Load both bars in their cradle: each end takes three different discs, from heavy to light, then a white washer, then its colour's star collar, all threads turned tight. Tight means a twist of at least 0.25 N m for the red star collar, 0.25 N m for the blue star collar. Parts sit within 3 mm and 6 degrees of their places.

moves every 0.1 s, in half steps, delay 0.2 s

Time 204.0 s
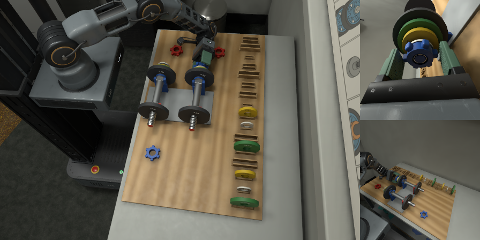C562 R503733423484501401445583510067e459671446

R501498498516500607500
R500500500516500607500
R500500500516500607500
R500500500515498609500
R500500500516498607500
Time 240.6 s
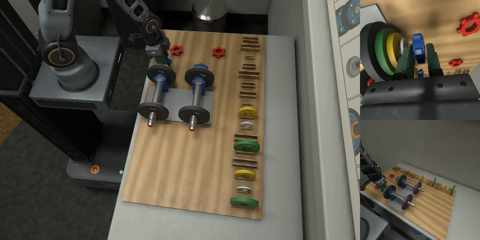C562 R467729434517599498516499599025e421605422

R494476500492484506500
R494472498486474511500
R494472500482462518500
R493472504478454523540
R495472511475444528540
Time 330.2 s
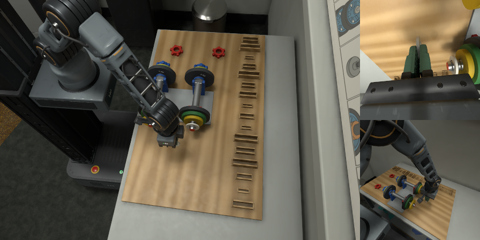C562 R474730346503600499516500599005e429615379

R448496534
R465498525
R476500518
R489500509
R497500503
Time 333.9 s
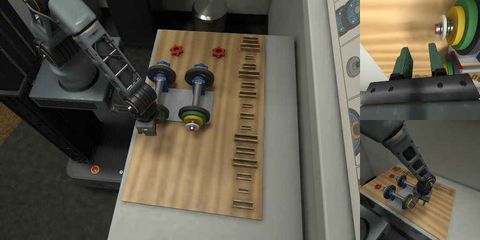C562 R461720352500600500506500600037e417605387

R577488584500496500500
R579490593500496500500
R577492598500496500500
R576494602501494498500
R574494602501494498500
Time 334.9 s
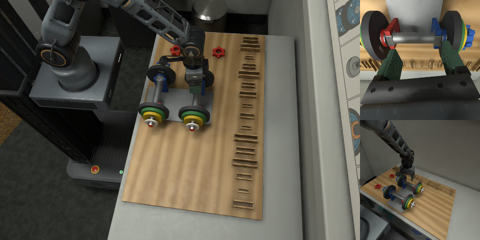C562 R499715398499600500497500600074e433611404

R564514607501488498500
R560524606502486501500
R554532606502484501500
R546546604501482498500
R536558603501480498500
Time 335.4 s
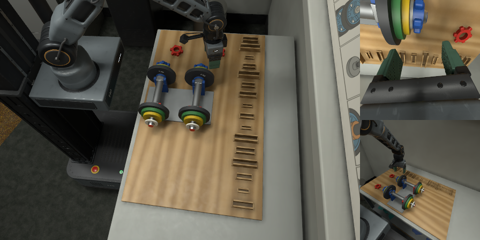C562 R516719425499600500485500599074e445620416

R525570595501480498500
R516574586502480499500
R512570571502480499500
R508562557500482500500
R505550537500486500500
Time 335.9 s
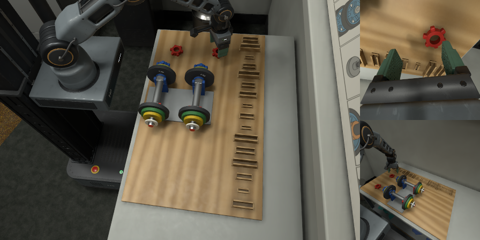C562 R523733448500600500470500595074e455637429

R503540524501490498500
R503528509502490499500
R501520502502488501500
hold
hold
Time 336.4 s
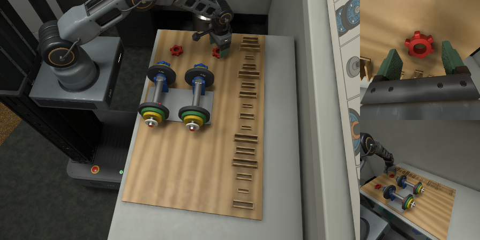C562 R525746458500600501457499590074e458648434

hold
R500504500499502498500
R500508500499506498500
R500512500500508500500
R500512500
R500512500
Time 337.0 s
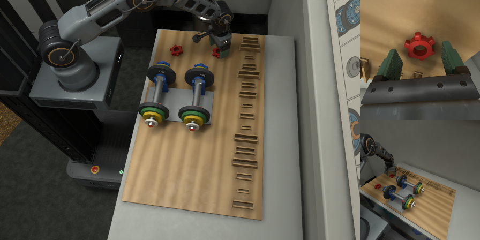C562 R525747458501600500457500590074e459649434

R500510500
R500512500
R500512500
R500512500
R500510500
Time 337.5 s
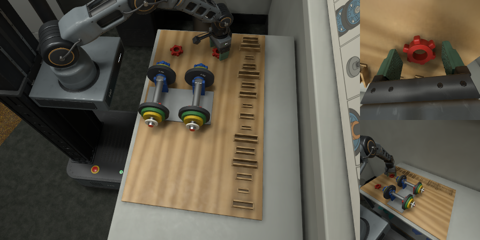C562 R525750458500600501459499591074e459651435

R500508500
R500504500
hold
hold
R500500500500500500460
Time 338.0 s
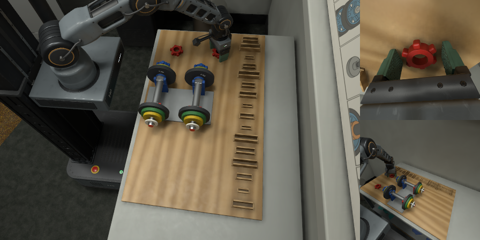C562 R525753458500600501459499591074e460653435

R500500500500500500460
R500500500500500500460
hold
R500500500500500500460
R501500498500500500460
R500500500500500500490
R500500500501500498490
R500494500501500498490
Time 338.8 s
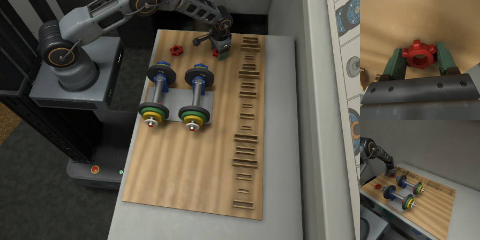C562 R525753458500600501459499591057e460653435

R500486500504500499500
R501476502513502500500
R501468502521504500500
R504456493525504499500
R510444474521502500500
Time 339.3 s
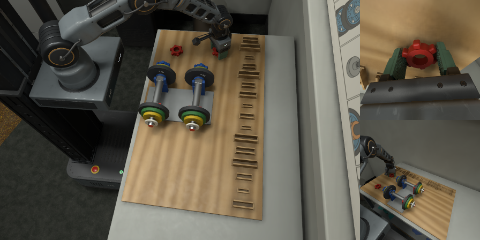C562 R525751458501600503459498591057e459650434

R516436446519502499500
R521434423519502499500
R514438404523502499500
R503446394527504500500
R491454393530504499500
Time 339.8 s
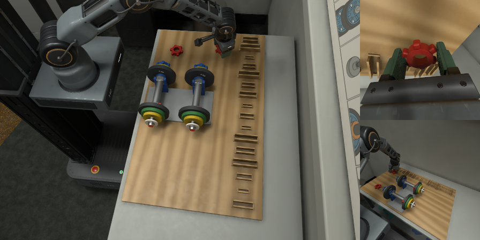C562 R528736448502597524462479590057e458640423

R482458392530504499500
R478462393532504499500
R474462392535504500500
R474464394536504498500
R471466395538504499500
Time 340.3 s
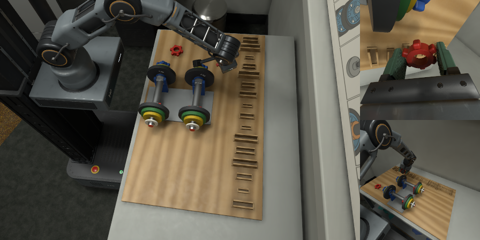C562 R525724420505588548464457583057e454632403

R471468397538504499500
R469470396538504499500
R467474396538506499500
R465478395540506498500
R464486397540504498500
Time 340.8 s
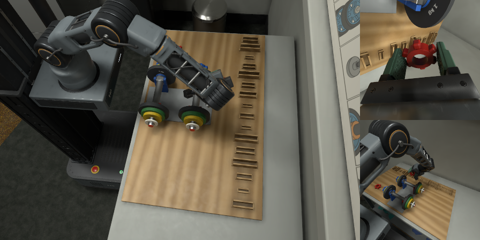C562 R518715393509567574465432565057e450633383

R460496396540504498500
R457510399540506500500
R453526406538506499500
R450546422536504498500
R455560442532504499500
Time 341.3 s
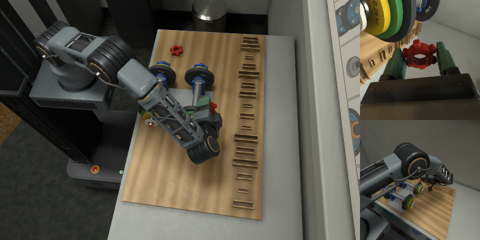C562 R508712368513539591466416541057e446647364

R459566463527504500500
R465560477521502500500
R474548490515502498500
R484536506511502499500
R491522516511502499500
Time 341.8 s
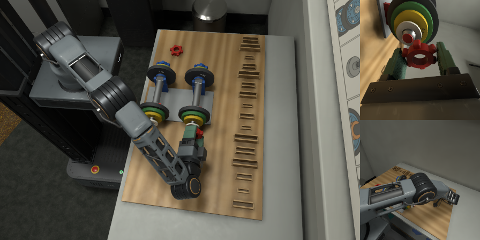C562 R495727351517510598466407516057e442671352

R498508520511500499500
R500500515508500500500
hold
R500500500502500501500
hold
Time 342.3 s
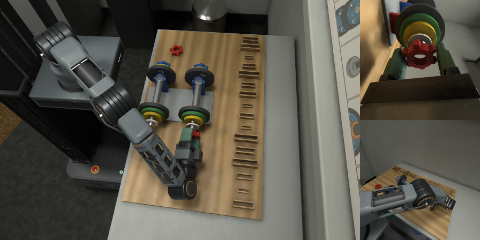C562 R493732354518501598465406507057e441676352

hold
hold
R501498504500498500500
R502498509
R502498513500498500500
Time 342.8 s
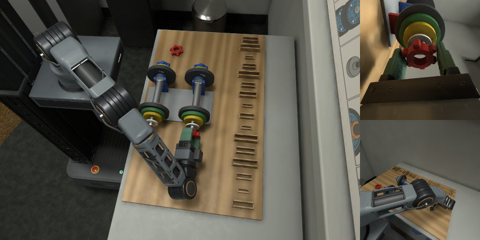C562 R493733354518500598466406506057e441677352

R500500513502498507500
R502500509508500542500
R500500506513500581500
R501500504517500603500
R501498504518500606500
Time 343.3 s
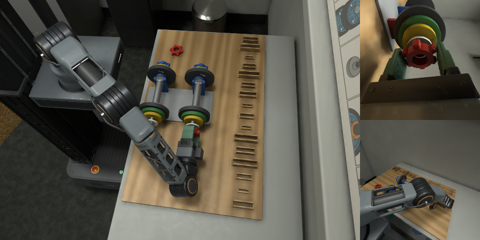C562 R494733356516500599485401503057e442676353

R501498504518500608500
R501498504520500608500
R501498504520500608500
R501498504520502608500
R501498504520502606500
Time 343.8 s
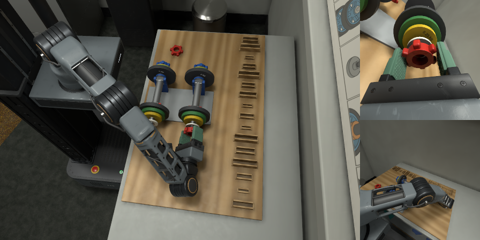C562 R494733356516501599564424490057e442675353

R501498504518502606500
R501498504520502608500
R501498504518502608500
R501498504518502606500
R501498504518502606500
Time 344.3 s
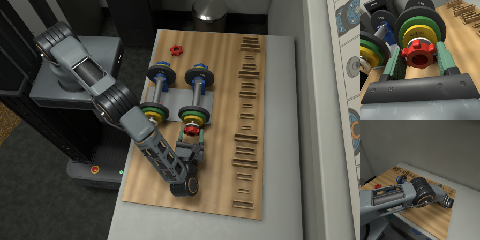C562 R494733356515501599598511485057e443675353

R501498504518502606500
R501498502518502608500
R501498502518502608500
R501498502516502599500
R501498498510502564500
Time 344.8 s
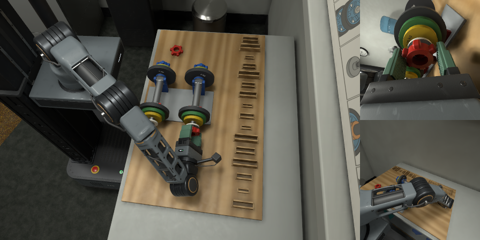C562 R493733356515500599538592494057e443675353

R500500494505502526500
hold
hold
R501500498500500500500
hold
hold
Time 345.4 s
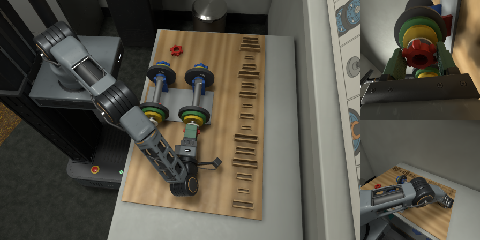C562 R494733356515500599500600500057e443676353

hold
R500500500500500500500
hold
hold
hold
R500500500500500500510
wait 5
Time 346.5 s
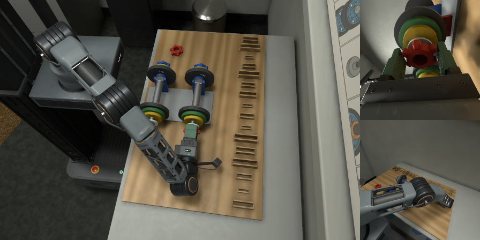C562 R494733356515500599500600500064e443675353

hold
R501500498496502472500
R500500494490502430500
R500500494484502399500
R499500498482500392500
R499500502482500392500
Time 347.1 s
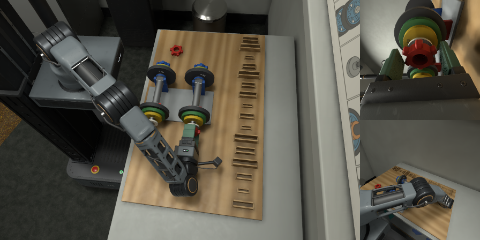C562 R494733356516500599522597496067e442676353

R499498502482500392500
R500500500484500393500
R500500500484500393500
R499500502482500392500
R501500502482500392500
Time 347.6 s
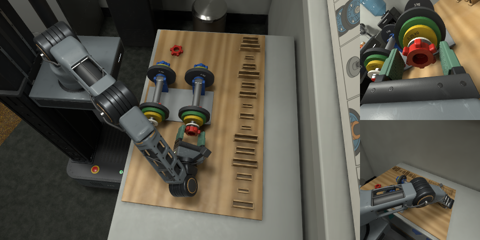C562 R493732356517500599592536484067e442675352

R501500502482500392500
R500500500484500393500
R500498500482500392500
R499500502482500394500
R499500502482500392500
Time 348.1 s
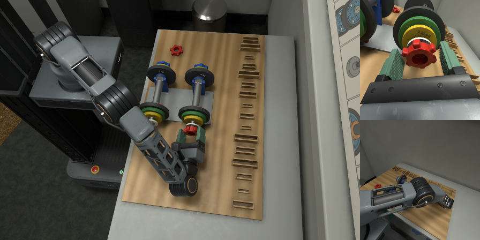C562 R494733356517500599585450485067e442675353

R499500502484500393500
R500500500487500419500
R500500500493500462500
hold
R500500500500500500460
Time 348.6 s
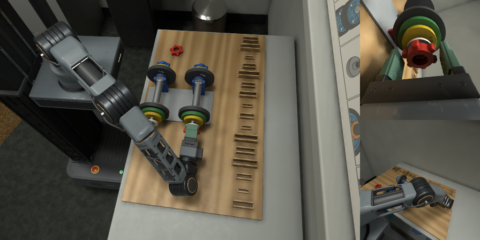C562 R494733356517500599503400499067e442675353

R500500500500500500460
R500500500500500500460
hold
R500500500500500500460
R500500500500500500490
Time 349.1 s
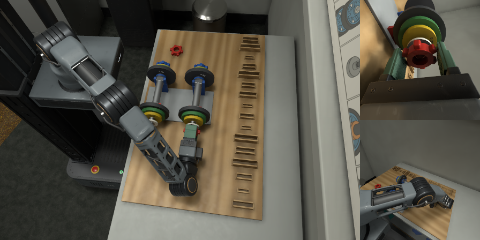C562 R494733356517500599499400500057e442675353

R500500500499500502490
R500500500504500528490
R499500502511500568500
R501500502517500597500
R501500502518500606500
R501500502520500608500
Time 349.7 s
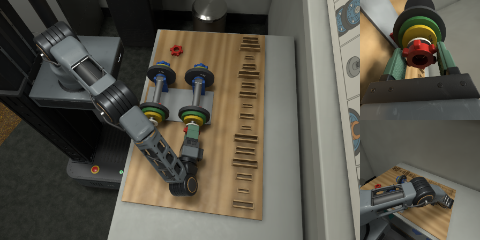C562 R494733356517500599521402497057e442675353

R501500502520500608500
R499500502520500608500
R499500502520502606500
R499500502518502606500
R499500502518502608500
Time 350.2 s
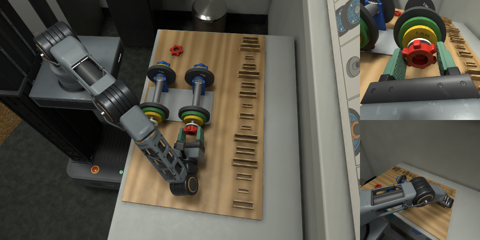C562 R494732357516501599595473485057e443675353

R499500502518502608500
R499500502518502608500
R499500502518502608500
R499500502518502608500
R499500502518502608500
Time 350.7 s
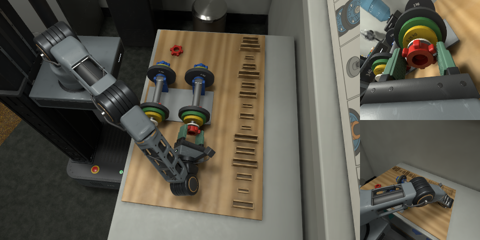C562 R494732357515500599575565488057e443675353

R499500502516502607510
R499500502512502579500
R499500502507502540500
hold
hold
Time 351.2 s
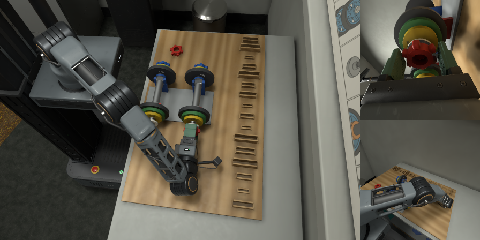C562 R494733357516500599505600499061e443675353

R501500498494500473500
R501500498487500431500
R500500500486500402500
R500500500484500393500
R500500500482500392500
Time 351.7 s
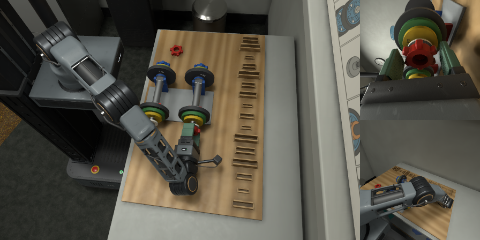C562 R494733357517500599523597496067e443675353

R500498500482500392500
R500500500482500392500
R500500500484500393500
R500500500484500393500
R500500500482500392500
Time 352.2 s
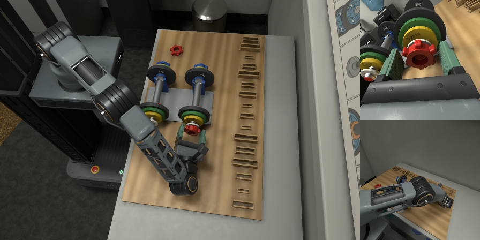C562 R494733357517500599595526484067e443675353

R500500500482500394500
R500500500482500392500
R500500500482500392500
R500500500484500393500
R500500500484500393500
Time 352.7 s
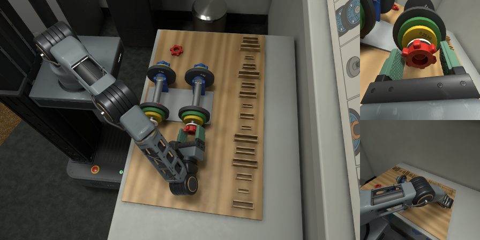C562 R494733357517500599580442487067e443675353

R500500500482500392500
R499500502486500421500
R499498502493500460500
R500500500
R501500498500500500460
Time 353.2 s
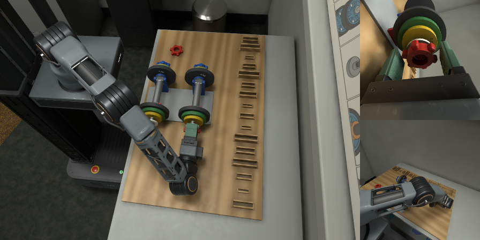C562 R494733357517500599504400499067e443675353

R500500500499500502460
R500500500500500500460
hold
R500500500500500500460
R500500500499500502460
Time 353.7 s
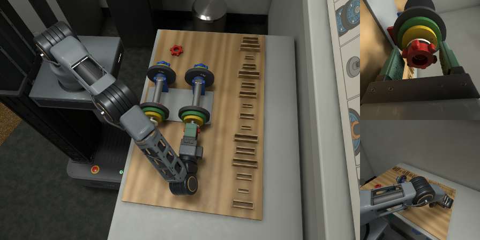C562 R494733357517500599499400500066e443674353

R500500500499500502490
R500500500505500526490
R500500500511500568490
R499500502516500599500
R499500502518500606500
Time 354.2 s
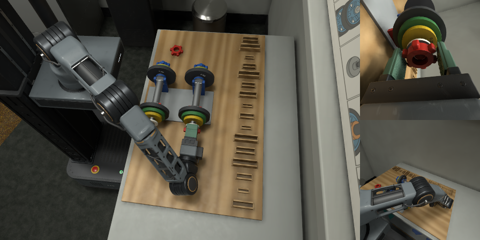C562 R494733357517500599512401498058e443675353

R499500502518500606500
R499500502518500606500
R499500502518500608500
R499500502517502610500
R500500500518502608500
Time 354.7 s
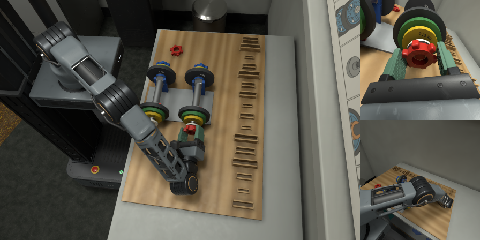C562 R494733357516500599583445487058e443675353

R500500500518502608500
R500500500518502608500
R500500500516500607500
R500500500516500607500
R499500502518500608500
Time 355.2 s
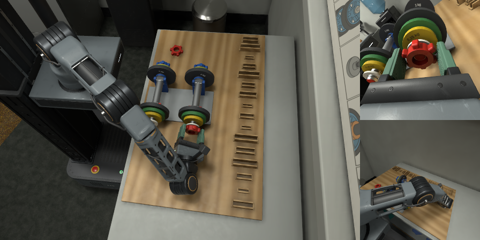C562 R494733358517500599586549486058e443675353

R499500502518500608500
R499500502518500606500
R500500500513500581500
R500500500507500540500
hold
